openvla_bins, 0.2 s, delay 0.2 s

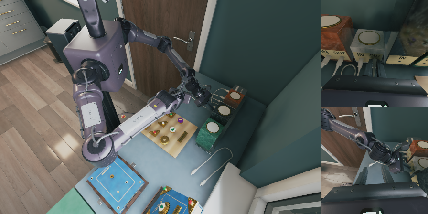R 129 -82 860, 34 -25 91, 91 34 -24, 40. L 324 21 970, 65 75 14, -63 63 -46, 11. Base. Camera 835, 0 -60 -80

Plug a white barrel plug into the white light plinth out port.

128 128 128 128 128 128 94 128 128 128 128 128 128 63 128 128 128
